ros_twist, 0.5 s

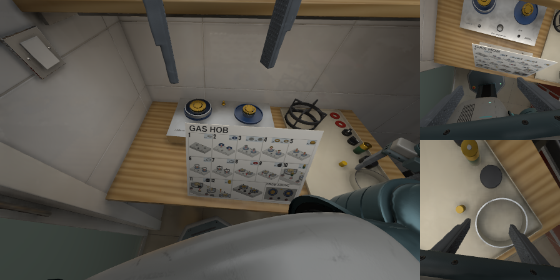R 155 -693 67, 0 0 -100, -91 -42 0, 92. L 309 -95 495, -1 -1 -100, 0 -100 1, 128. Base. Camera 123 -24 585, 58 -16 -80, -27 -96 0

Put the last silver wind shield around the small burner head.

right_twist: {linear: {x: -0.024, y: -0.011, z: -0.005}, angular: {x: 0.00, y: 0.00, z: 0.00}}
right_gripper: {position: 0.092}
left_twist: {linear: {x: 0.000, y: 0.000, z: 0.000}, angular: {x: 0.00, y: 0.00, z: 0.00}}
left_gripper: {position: 0.128}
cmd_vel: {linear: {x: 0.000, y: 0.000}, angular: {z: 0.000}}
